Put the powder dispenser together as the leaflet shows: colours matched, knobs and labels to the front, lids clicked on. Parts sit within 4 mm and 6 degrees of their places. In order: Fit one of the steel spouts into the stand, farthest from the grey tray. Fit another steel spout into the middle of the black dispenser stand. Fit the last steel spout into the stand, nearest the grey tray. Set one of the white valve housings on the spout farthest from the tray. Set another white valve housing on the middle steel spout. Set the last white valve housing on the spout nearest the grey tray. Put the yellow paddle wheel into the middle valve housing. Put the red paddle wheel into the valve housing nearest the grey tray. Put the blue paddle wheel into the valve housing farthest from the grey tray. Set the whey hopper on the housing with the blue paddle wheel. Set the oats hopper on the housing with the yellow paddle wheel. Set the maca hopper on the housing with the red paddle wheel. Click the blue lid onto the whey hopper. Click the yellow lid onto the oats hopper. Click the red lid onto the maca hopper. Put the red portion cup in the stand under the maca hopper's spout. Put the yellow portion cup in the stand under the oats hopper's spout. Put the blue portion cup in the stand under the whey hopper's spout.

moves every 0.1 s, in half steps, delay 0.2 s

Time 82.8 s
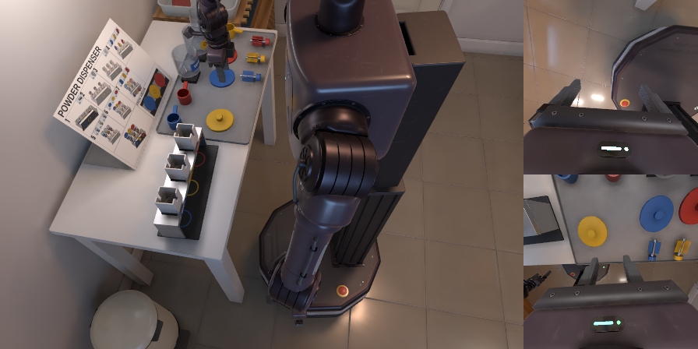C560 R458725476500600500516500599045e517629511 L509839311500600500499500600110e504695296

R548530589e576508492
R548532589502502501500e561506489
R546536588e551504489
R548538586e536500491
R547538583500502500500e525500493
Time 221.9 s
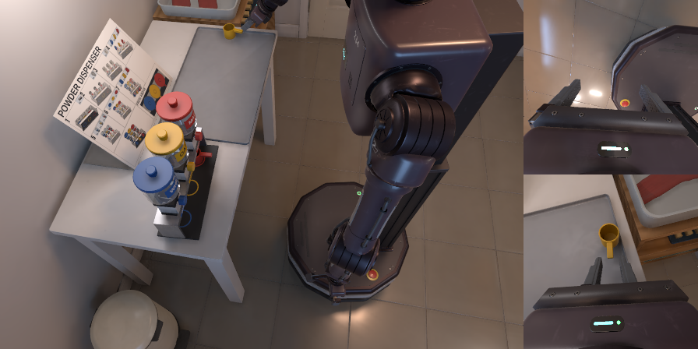C560 R469749563439576523536500593031e548632527 L541839327500600500499500600110e536695313

hold
hold
R498502499
R494508501502502501500
R488518504
R481526506499502502500
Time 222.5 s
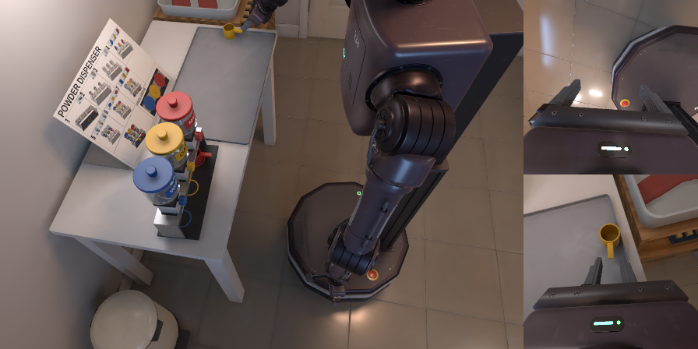C560 R468750563439576524536500593031e547634527 L541839327500600500499500600110e536695313

R478528507
R481526506
R487518505
R491510503
hold
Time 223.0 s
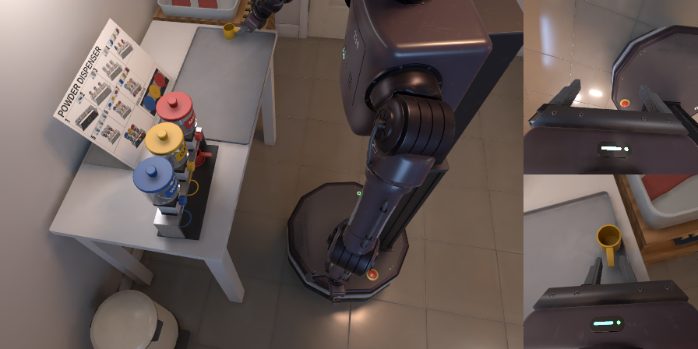C560 R463757565439575524537501593031e542642525 L541839327500600500499500600110e536695313

hold
R503498499502502501469
hold
R502498497500500500500
hold
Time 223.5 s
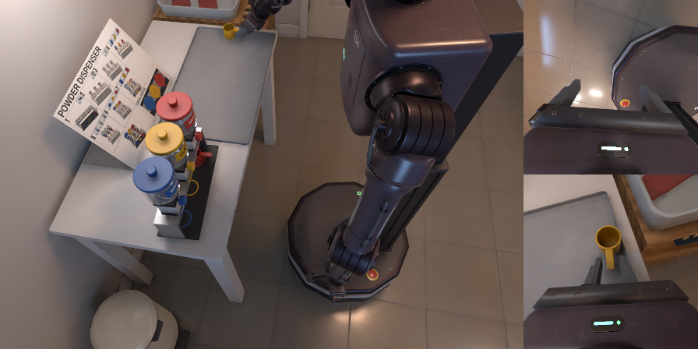C560 R462758566439575525538500593031e542644524 L541839327500600500499500600110e536695313

R501496498
hold
R501496498
R501488498
R502478494
R504470476500498500500
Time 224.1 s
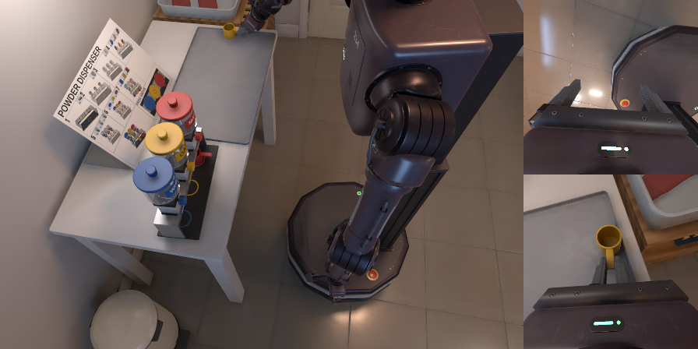C560 R462758565439575525538500593013e542643525 L541839327500600500499500600110e536695313

R506464456
R507470427500498500500
R507478405500496500500
R509486395500496500500
R510492393500496500500
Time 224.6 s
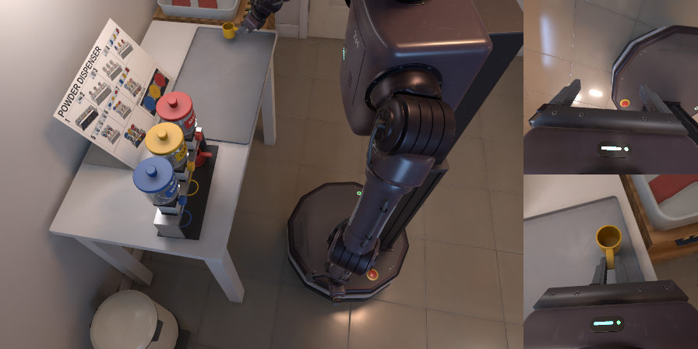C560 R463750553439575524536500593013e547634527 L541839327500600500499500600110e536695313

R509498392500494500500
R507498391
R508498389500496500500
R510498390500496500500
R509500392499496502500
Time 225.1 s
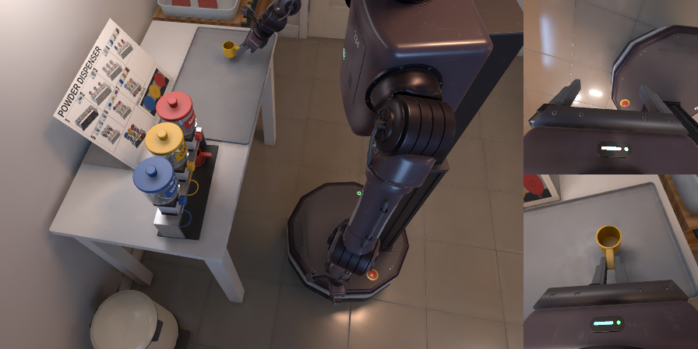C560 R465749523438575522533500595013e547633527 L541839327500600500499500600110e536695313

R509500392499496502500
R510500390500494500500e471532492
R508498389e468536490
R504496391502496501500
R511502391500496500500
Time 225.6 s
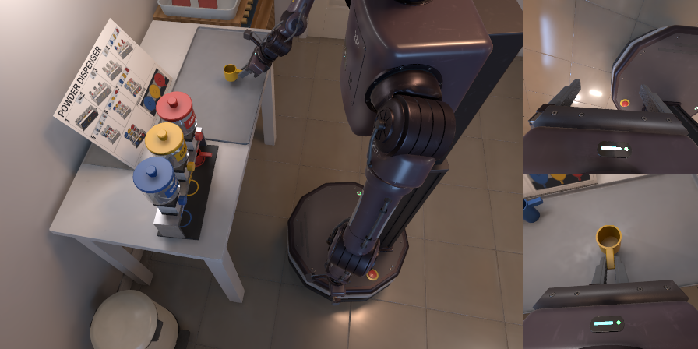C560 R467749493437575519528500596013e542641525 L541839327500600500499500600110e535695312

R510500390499496502500
R509498392500496500500
R507498391500496500500
R505500390500496500500
R501500392502496501500
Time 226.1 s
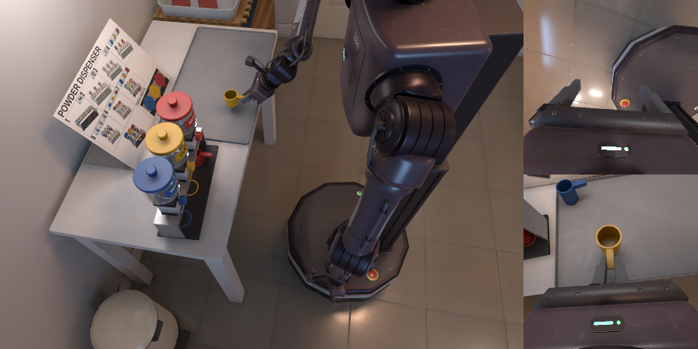C560 R469749462436575516525500597013e532658518 L541839327500600500499500600110e535695312

R499498392501496503500
R497498391499496502500
R494500392500496500500
R489500393500496500500
R483498394500496500500
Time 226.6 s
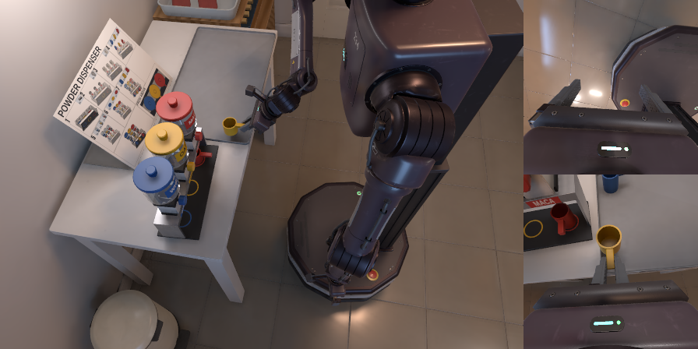C560 R468749432435575514521500598013e515674498 L541839327500600500499500600110e535695312

R478498395500494500500
R471498398
R464500405498496499500
R459500411498494499500
R463506426
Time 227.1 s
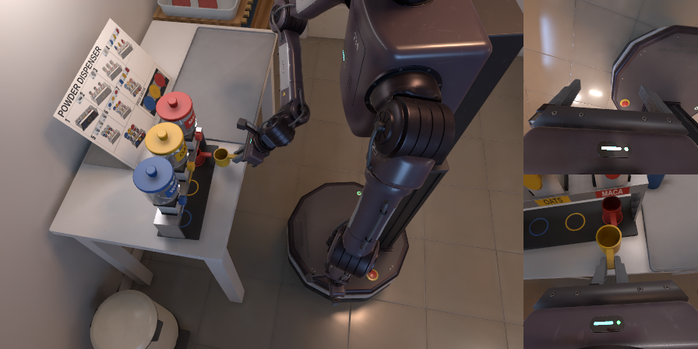C560 R461750402435575512517500598013e509684476 L541839327500600500499500600110e535695312

R470510445499498502500
R483514469499498502500
R493514485
R499508497
R502500501
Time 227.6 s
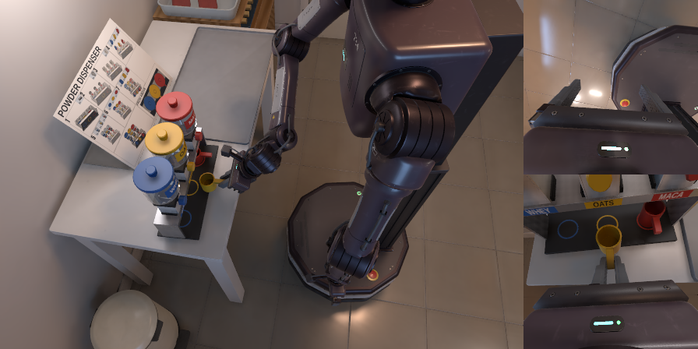C560 R453753386435575510515500599013e510689463 L541839327500600500499500600110e535695312

hold
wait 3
R501498506
hold
hold
hold
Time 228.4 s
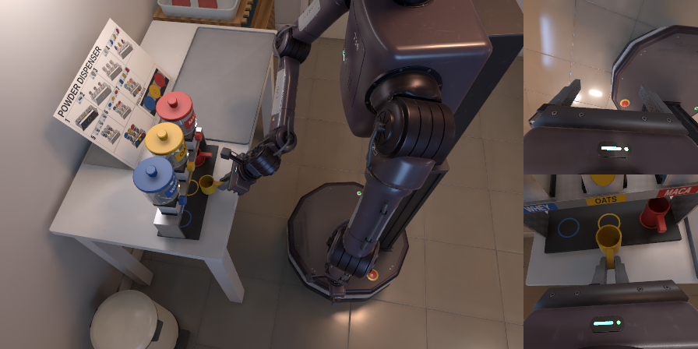C560 R453753387435575510515500599013e511689463 L541839327500600500499500600110e536695312

R496500502
R486500503500498500500
R472500505
R463502508
R454504507
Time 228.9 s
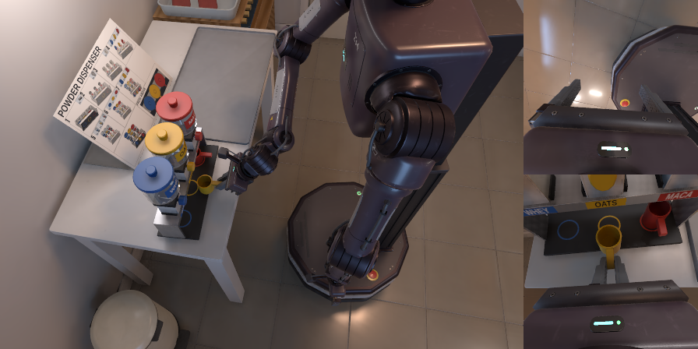C560 R449754387435575509514500599013e511689463 L541839327500600500499500600110e536695312

R451504508500498500500
R459504506e509506487
R471506507
R485506504
R493506503
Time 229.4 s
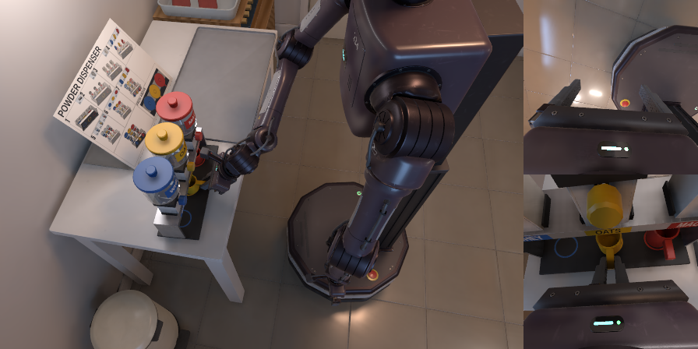C560 R437756388435576509513500599013e513690460 L541839327500600500499500600110e536695313

R499504502
hold
hold
R502502504498500499518
hold
hold
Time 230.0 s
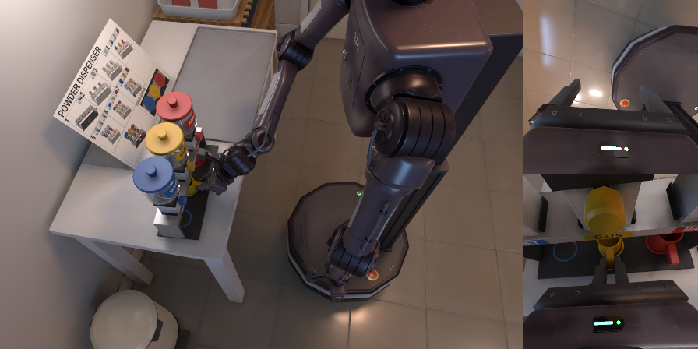C560 R436756389435575508513500599013e513691460 L541839327500600500499500600110e536695313

R501502503501500498500
hold
hold
R507494500
R512488501
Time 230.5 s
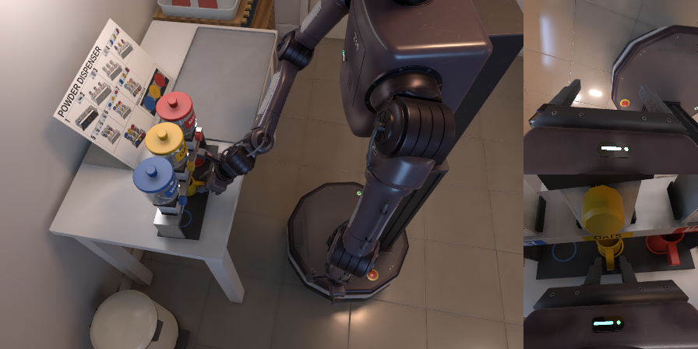C560 R436757389435576508513500599031e513691459 L541839327500600500499500600110e536695313

R516480501
R524468500
R532460510
R535460531
R536466554
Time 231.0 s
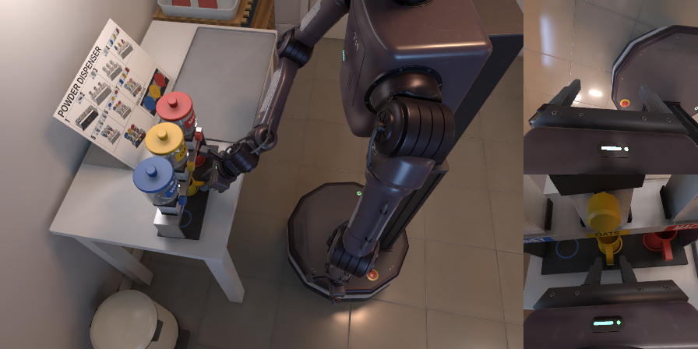C560 R440751388435576508513500599031e512689464 L541839327500600500499500600110e536695313

R541478574
R543488583
R542494580
R536496568
R529496556e522484546
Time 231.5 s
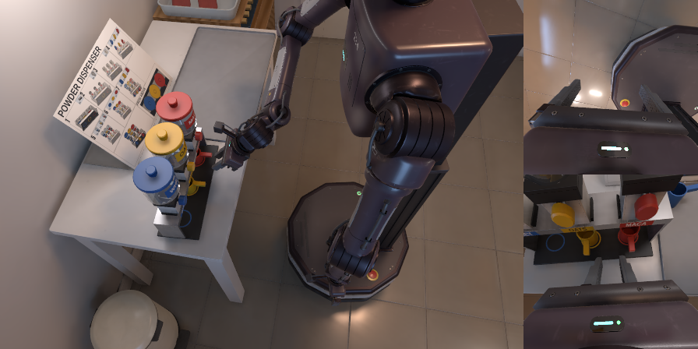C560 R451745406435576508513500599031e516684485 L541839327500600500499500600110e536695313

R521496541
R515498525
R510498514
hold
hold
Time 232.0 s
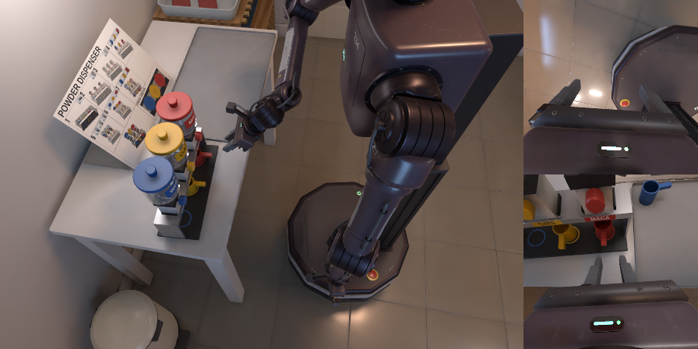C560 R457744418435576508513500599031e520680494 L541839327500600500499500600110e536695312

hold
hold
hold
R503500499
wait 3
B499499503
B498496512
B496492525
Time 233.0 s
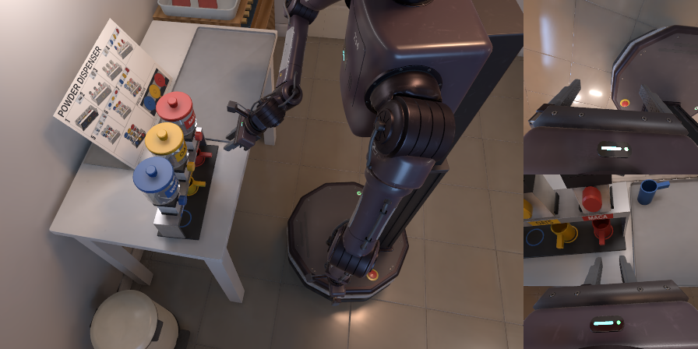C560 R457744418435576508513500599031e519680494 L541839327500600500499500600110e536695312

B493488537
B491484548
B490480557
B489478564
B488476570
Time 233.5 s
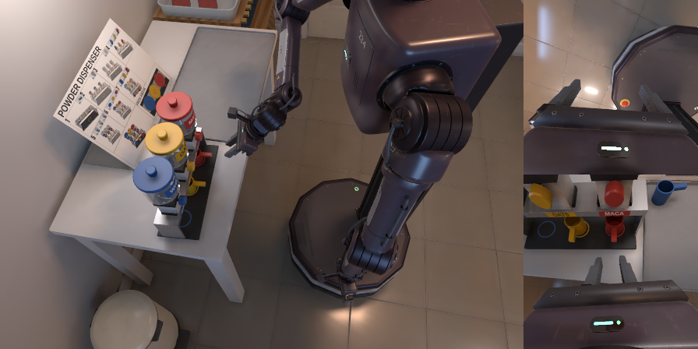C560 R459744409435576500499500600031e508680493 L554839330500600500486500599110e553695316

B487475573
B487475573
B488476571
B489478567
B490480560
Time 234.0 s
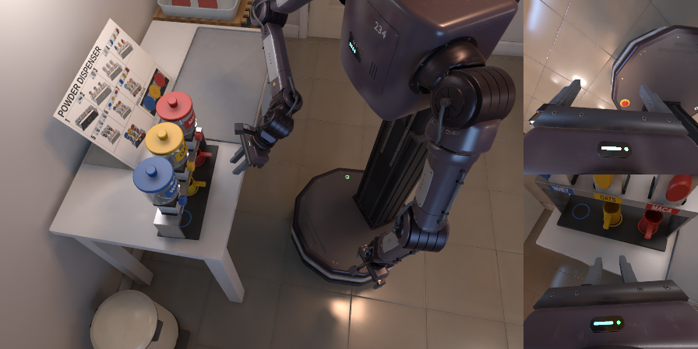C560 R465744393437576482472500596031e490680486 L578839343500600500459500591110e581695329

R500500500 B491483552
B493486542
B495490530
B497494518
hold
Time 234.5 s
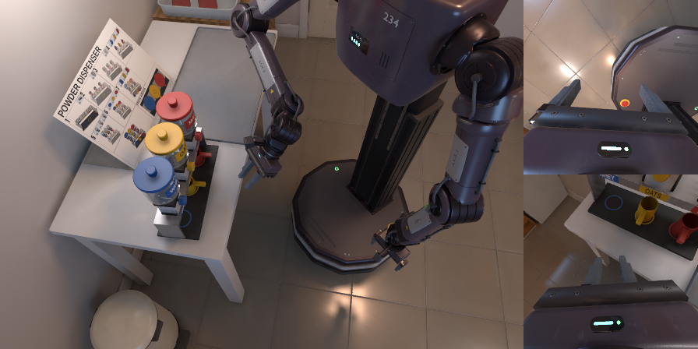C560 R472744381442576469453500588031e479680479 L593839356500600500442500581110e598695341

hold
R500498507500498500500 B500500500
R496498519500494500500
R488500538500490500500
R484502552500486500500
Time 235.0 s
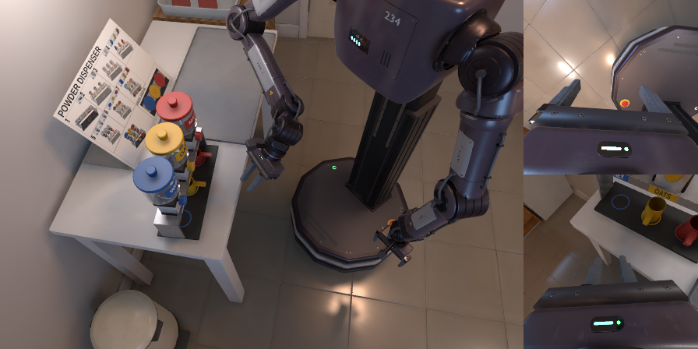C560 R472744381443576468450500587031e478679481 L595839357500600500440500580110e599695342

R479502570500482500500
R472502583499478502500
R467502591497476501500
R464502592498474499500
R459504591501474498500
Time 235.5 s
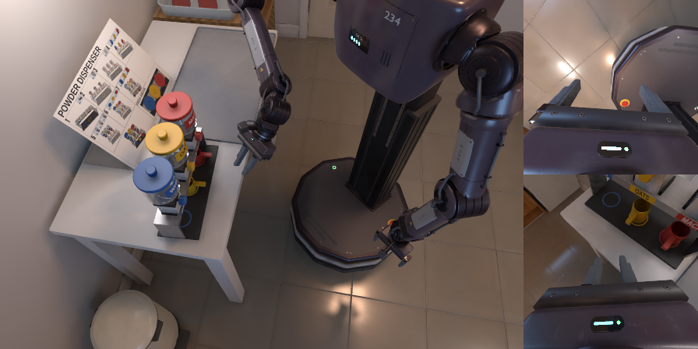C560 R466745399449575458436500577031e478664505 L595839357500600500440500580110e599695342

R456504589500474500500
R454504588500474500500
R451502585500474500500
R448502583500474500500
R445502581500474500500
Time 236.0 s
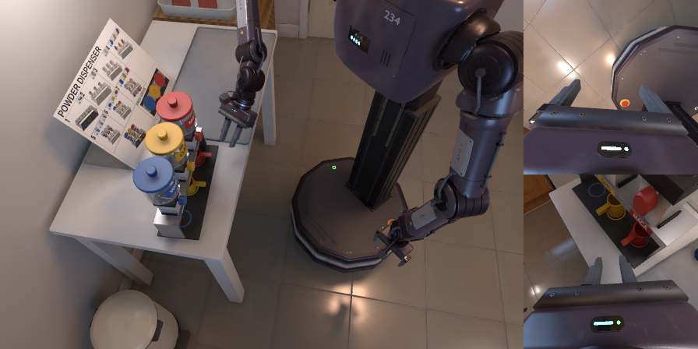C560 R454746424461575447419500559031e480640519 L595839357500600500440500580110e599695342

R441502579500474500500
R440502577500474500500
R437502573500474500500
R435500574500474500500
R432500570500474500500
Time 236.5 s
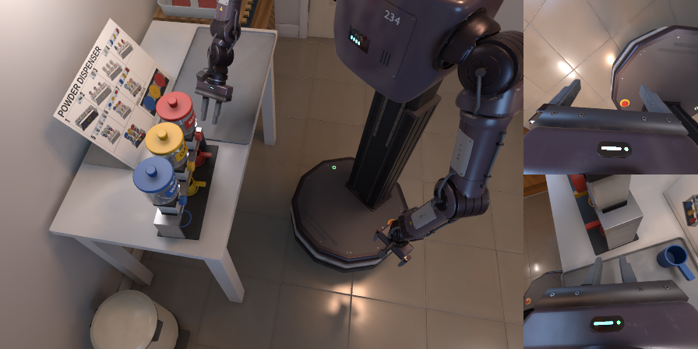C560 R437747447476576439407500537031e482631522 L595839357500600500440500580110e599695342

R430502566500474500500
R431504562500474500500
R432502557500476500500
R443500548500480500500
R455498537500486500500
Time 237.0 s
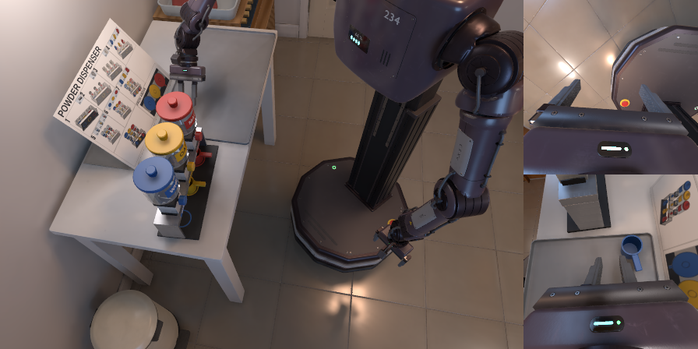C560 R417748466492576435401500512031e478640517 L594839357500600500440500580110e599695342

R471500524502490501500
R485498514502494501500
R494498508
R501498503
hold
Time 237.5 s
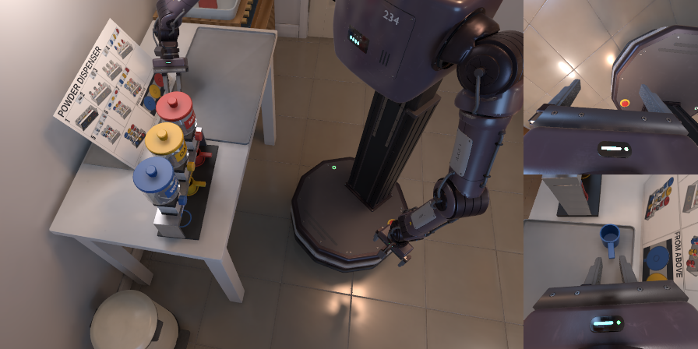C560 R407748474499575434400500501031e472647509 L595839357500600500440500580110e599695342

hold
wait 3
R504496498
hold
hold
hold
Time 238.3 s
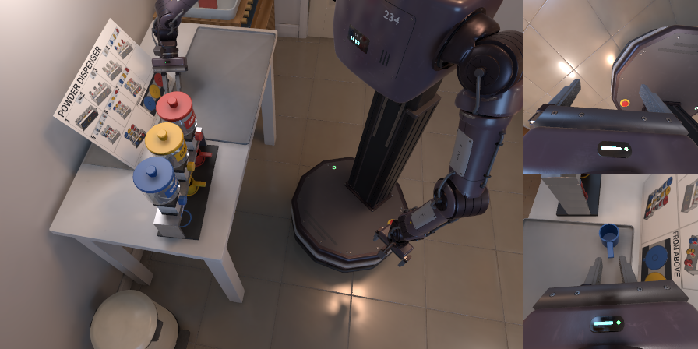C560 R407748474499576435400500502031e473646510 L595839357500600500440500580110e599695342

R502502497
R503510492
R504520483500498500500
R504526476
R502530472
R503528475
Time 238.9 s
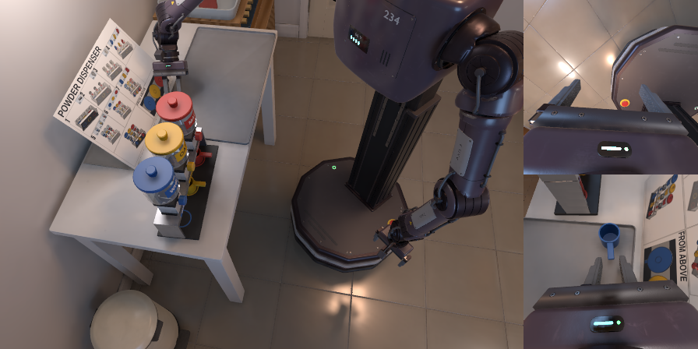C560 R407753470500575434400500501031e471650506 L595839357500600500440500580110e599695342

R504520481
R502512489
R503504495499500502500
hold
hold
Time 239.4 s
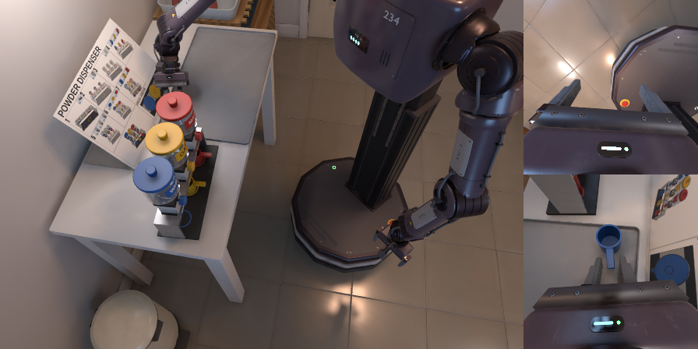C560 R407758466500575434400500501031e471654502 L595839357500600500440500580110e599695342

R503496499500500500469
hold
hold
hold
hold
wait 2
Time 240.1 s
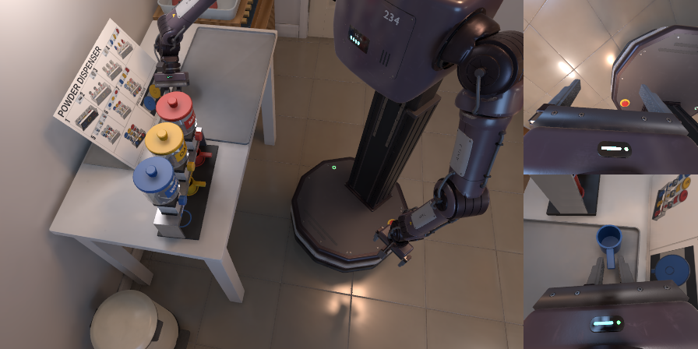C560 R407758466500575434400500501014e471654503 L595839357500600500440500580110e599695342

hold
R503496499
R503488499
R506478499500502500500
R514466497500508500500
R528456495500514500500
R551460489500520500500
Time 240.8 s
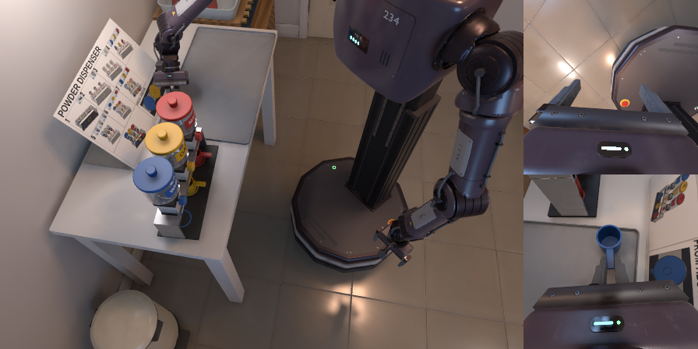C560 R408755466499575434400500502013e473650508 L594839357500600500440500580110e599695342

R573470482499524502500
R587484475499528502500
R595496471497532501500
R599502466497534501500
R595502461498534499500
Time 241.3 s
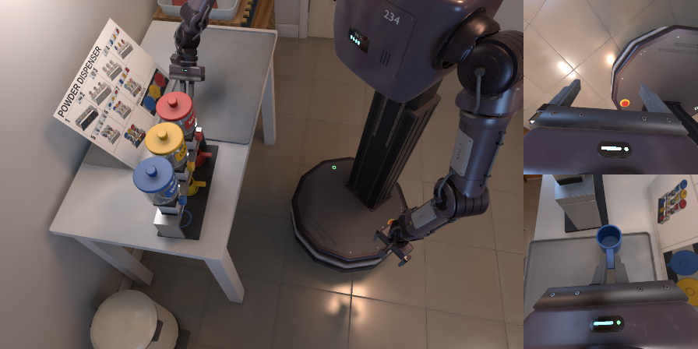C560 R425748462484576437403500525013e482632522 L595839357500600500440500580110e599695342

R591500453500532500500
R586496445500532500500
R579492438500532500500
R572488431500532500500
R562484424499532502500
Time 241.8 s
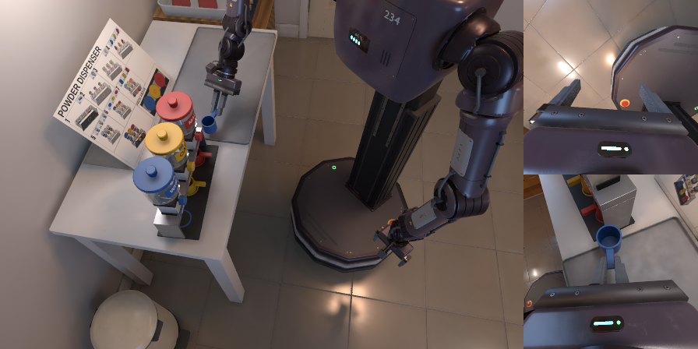C560 R450748449464575445416500555013e482630523 L595839357500600500440500580110e599695342

R553482415499534502500e495576482
R544482411500534500500
R531484405502532501500
R520490404502532501500
R508496404500534500500
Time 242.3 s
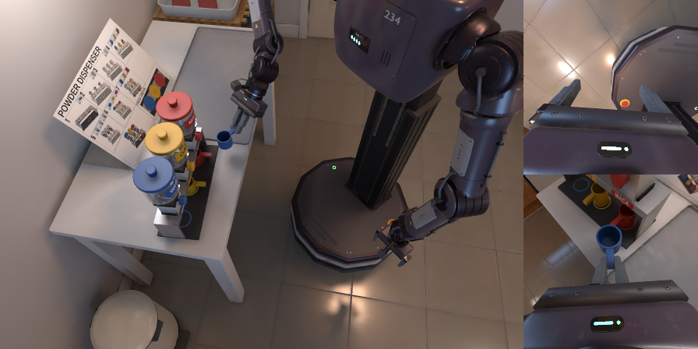C560 R465744426449575459438500578013e482653516 L595839357500600500440500580110e599695342

R499502402500534500500
R492506402500534500500
R485510402500532500500
R479514403500532500500
R475514405499532502500
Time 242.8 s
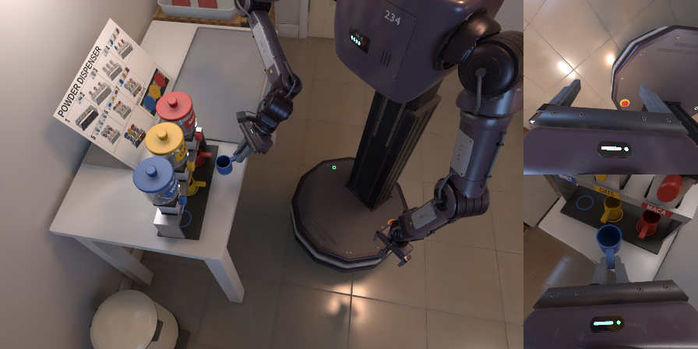C560 R465744398439576477466501594013e483681487 L595839357500600500440500580110e599695342

R471516408499532502500
R466518411500532500500
R465520417500532500500
R470518431500526500500
R476514447498520499500
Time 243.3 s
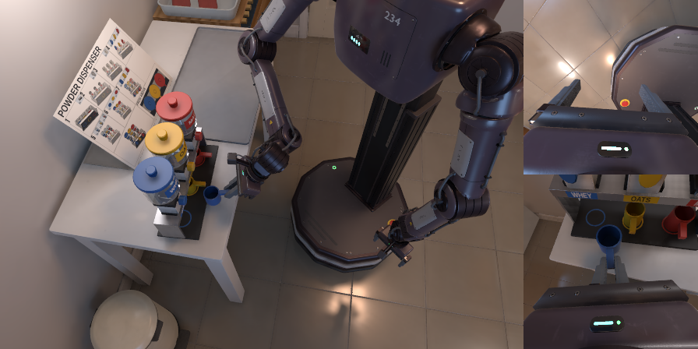C560 R456750372434575498497500600013e489689452 L595839357500600500440500580110e599695342

R481510465497514501500
R489506480497508501500
R496502492
R498500499500500500500
hold
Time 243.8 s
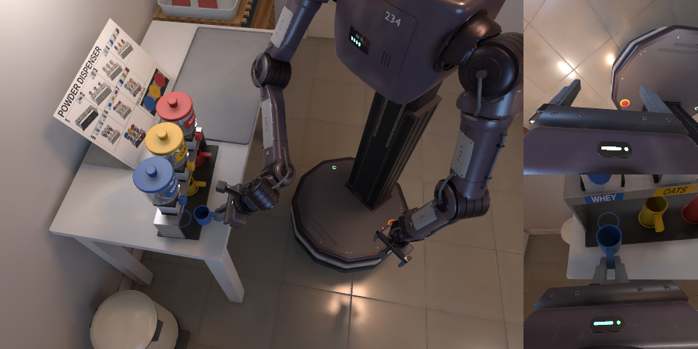C560 R450753360435575508513501599013e495689438 L595839357500600500440500580110e599695342

hold
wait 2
R499498504
R498498506
hold
hold
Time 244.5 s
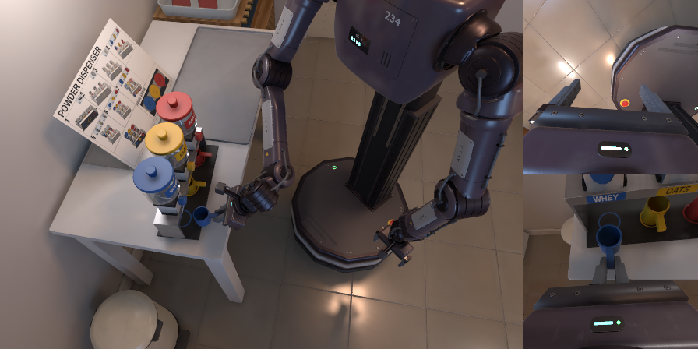C560 R450753360435575508513500599013e495689438 L595839357500600500440500580110e599695342

hold
R495500504
R484500506
R470500508
R458502508
R449504507
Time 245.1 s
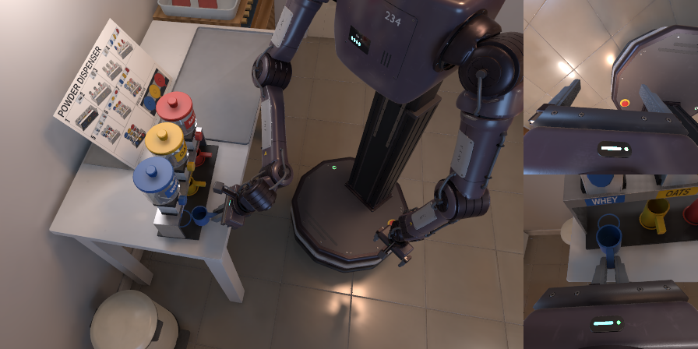C560 R447753360435575508513500599013e495689439 L595839357500600500440500580110e599695342

R447504507e503500492
R457504507e504500491
R471506507500500500500
R481506506
R489506505
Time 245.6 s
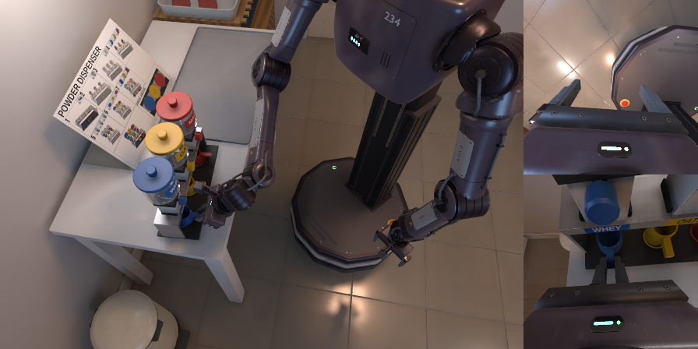C560 R435755362435576509513500599013e495689437 L595839357500600500440500580110e599695342

hold
hold
R501502503499500497518
hold
hold
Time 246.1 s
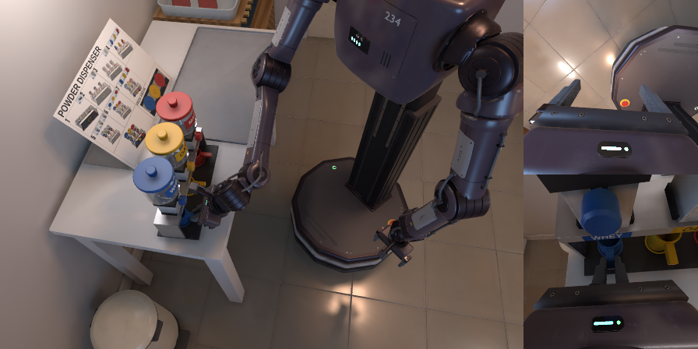C560 R433756362435576509513500599013e495689437 L595839357500600500440500580110e599695342

hold
R501500503
hold
hold
R506492502
R512484501
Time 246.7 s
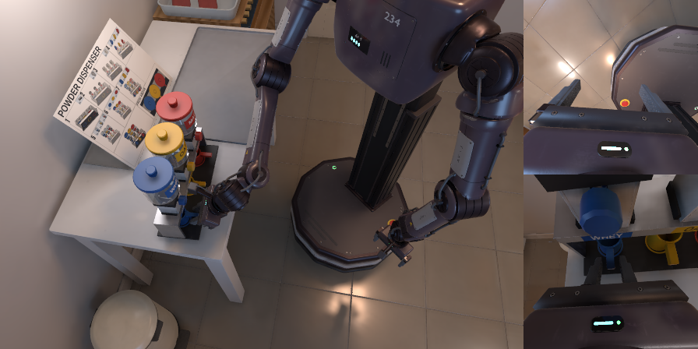C560 R433757362436576509513500599031e495689437 L595839357500600500440500580110e599695342

R520474499
R529464500
R541452497
R544444496
R541448497
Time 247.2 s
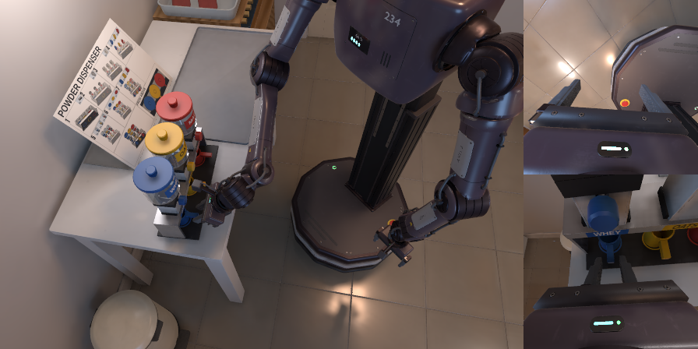C560 R438750361436576508513500599031e492688440 L595839357500600500440500580110e599695342

R534460499502500501500
R523472499
R513482502
R506490502
hold
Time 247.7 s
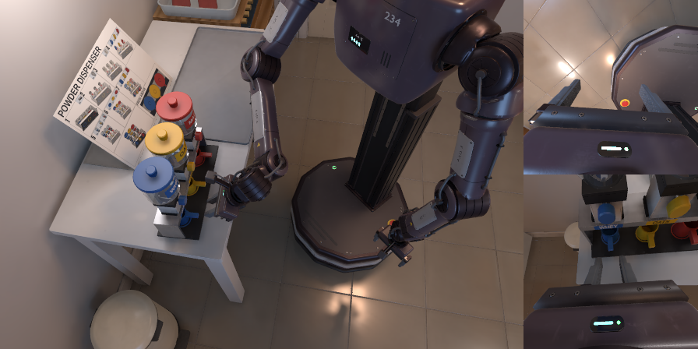C560 R447739360435576508513500599031e487685440 L595839357500600500440500580110e599695342

hold
hold
hold
hold
hold
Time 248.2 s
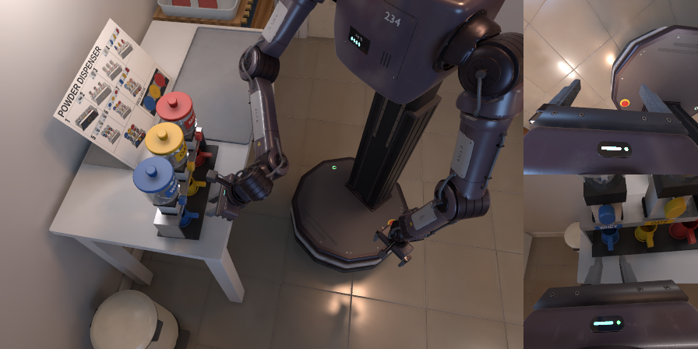C560 R448739360435576509513500599031e487685440 L595839357500600500440500580110e599695342

hold
hold
hold
hold
hold
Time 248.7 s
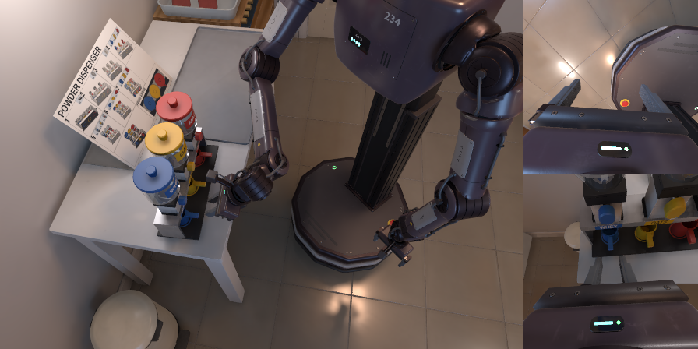C560 R448739360435576509513500599031e487685440 L595839357500600500440500580110e599695342

done
